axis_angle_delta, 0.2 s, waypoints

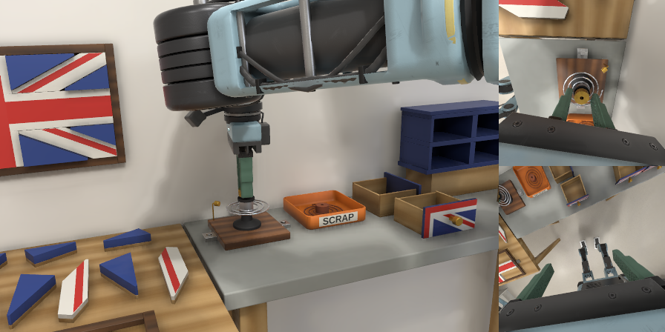R 361 60 376, 0 0 -100, 0 -100 0, 110. L 609 389 88, 0 0 -100, 100 -4 0, 35. Camera -129 503 317, 96 -16 -25, -17 -98 -4

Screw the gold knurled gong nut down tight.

right position: 0.0 0.0 0.0
left position: -0.1 -0.1 -0.1; rotation: 0.00 0.00 1.00 4.5; gripper: 0.0
